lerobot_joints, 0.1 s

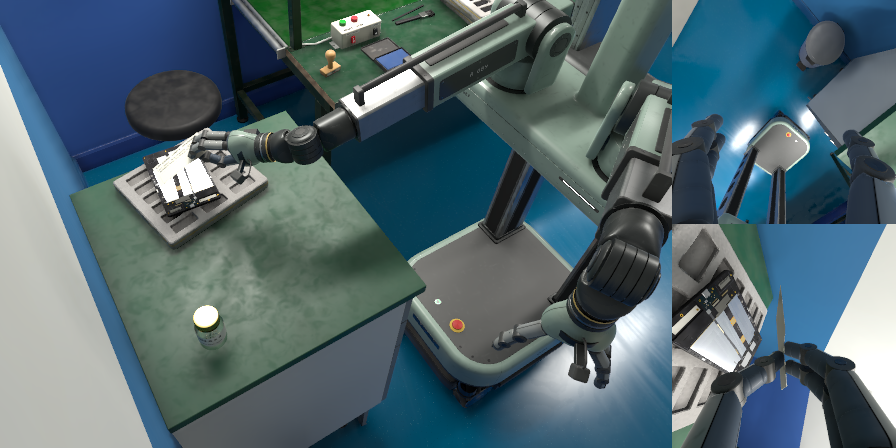R joints 1 80 139 -75 -41 75, 772 -339 149, 70 -65 -30, 33 -7 94, 0, tips 0 -7 145, 12 7 146, -12 7 147. L joints 26 107 111 0 -107 104, 507 391 227, 0 0 -100, 64 -77 0, 126, tips 0 75 145, 12 -74 147, -12 -74 147. Torso joints 650. Camera 960 495 997, -32 -50 -80, -85 52 2
{"right_j1.pos": 1.1, "right_j2.pos": 80.4, "right_j3.pos": 138.6, "right_j4.pos": -74.8, "right_j5.pos": -41.3, "right_j6.pos": 74.7, "right_grip.pos": 0, "right_thumb_x.pos": 0.0, "right_thumb_y.pos": -6.7, "right_thumb_z.pos": 145.3, "right_index_x.pos": 11.5, "right_index_y.pos": 6.6, "right_index_z.pos": 146.0, "right_middle_x.pos": -11.5, "right_middle_y.pos": 6.8, "right_middle_z.pos": 146.7, "left_j1.pos": 25.8, "left_j2.pos": 107.3, "left_j3.pos": 110.7, "left_j4.pos": 0.1, "left_j5.pos": -107.2, "left_j6.pos": 104.2, "left_grip.pos": 100, "left_thumb_x.pos": 0.0, "left_thumb_y.pos": 75.1, "left_thumb_z.pos": 145.4, "left_index_x.pos": 11.5, "left_index_y.pos": -74.1, "left_index_z.pos": 146.5, "left_middle_x.pos": -11.5, "left_middle_y.pos": -74.1, "left_middle_z.pos": 146.5, "t1.pos": 649.5}

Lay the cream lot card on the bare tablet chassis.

{"right_j1.pos": 4.3, "right_j2.pos": 76.4, "right_j3.pos": 151.7, "right_j4.pos": -80.9, "right_j5.pos": -38.5, "right_j6.pos": 80.7, "right_grip.pos": 0, "right_thumb_x.pos": 0.0, "right_thumb_y.pos": -2.5, "right_thumb_z.pos": 143.6, "right_index_x.pos": 11.5, "right_index_y.pos": 1.9, "right_index_z.pos": 143.7, "right_middle_x.pos": -11.5, "right_middle_y.pos": 2.2, "right_middle_z.pos": 144.9, "left_j1.pos": 25.8, "left_j2.pos": 107.2, "left_j3.pos": 110.7, "left_j4.pos": 0.1, "left_j5.pos": -107.2, "left_j6.pos": 104.2, "left_grip.pos": 100, "left_thumb_x.pos": 0.0, "left_thumb_y.pos": 75.2, "left_thumb_z.pos": 145.4, "left_index_x.pos": 11.5, "left_index_y.pos": -74.1, "left_index_z.pos": 146.5, "left_middle_x.pos": -11.5, "left_middle_y.pos": -74.1, "left_middle_z.pos": 146.5, "t1.pos": 649.5}
